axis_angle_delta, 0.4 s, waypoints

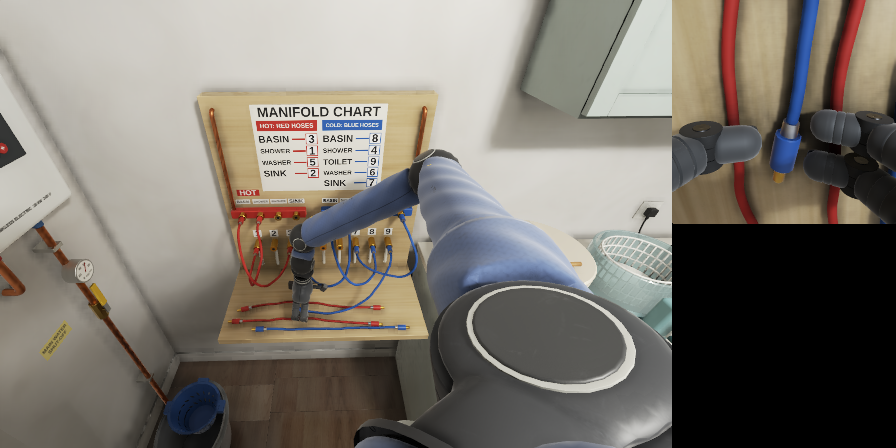R 698 -539 12, 9 -1 -100, -58 81 -6, 29, tips 0 -26 159, 15 26 160, -15 25 160. Base. Head -48 37. Camera 114 -74 968, 53 -59 -60, -74 -67 0

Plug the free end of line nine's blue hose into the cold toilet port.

position: -0.6 0.7 4.6; rotation: -0.48 -0.85 0.20 0.5; gripper: 2.9; thumb: 0.0 -0.1 0.0; index: 0.0 -0.2 0.1; middle: 0.0 0.0 0.0
base: 0.0 0.0 0.0
